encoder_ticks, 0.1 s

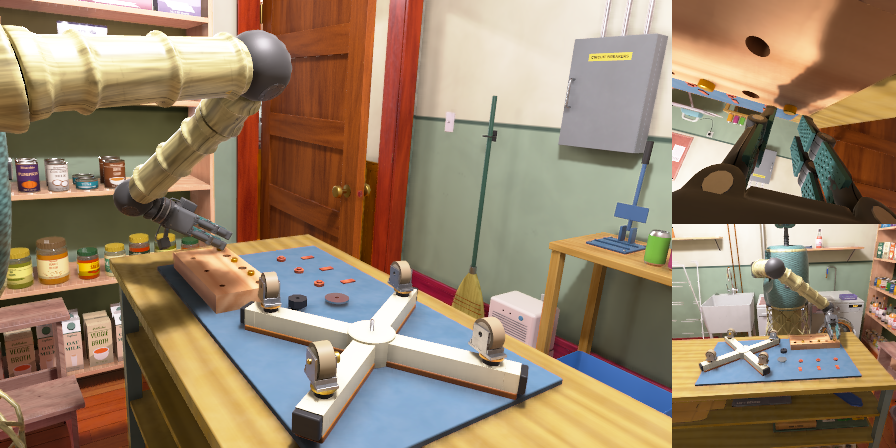R joints 100 -10 56 109 -143 -91 -45, 630 256 88, 87 0 -50, 0 100 0, 31. Torso joints 743. Base. Camera 205 -921 449, 54 81 -25, 84 -54 5
3181,1934,2682,3291,421,1013,1533,31,743,0,0,2048

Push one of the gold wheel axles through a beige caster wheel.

3179,1933,2678,3288,419,1016,1534,31,743,0,0,2048
